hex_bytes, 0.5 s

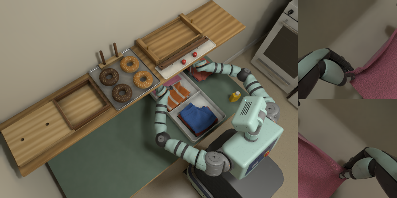R 186 1323 962, -49 81 31, -61 -58 54, 0, tips 12 33 106, 19 43 106, 5 43 107. L 20 1322 833, -19 81 55, 37 58 -73, 1, tips 12 -33 103, 18 -46 105, 4 -47 105. Base. Camera 1473, -1 89 45, 100 1 0

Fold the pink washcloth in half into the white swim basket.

7F17388D07FC7E1827FFF8008008008008008008008008007FB8C88CB8017E87D7FE8800800800800800800800800800800800800
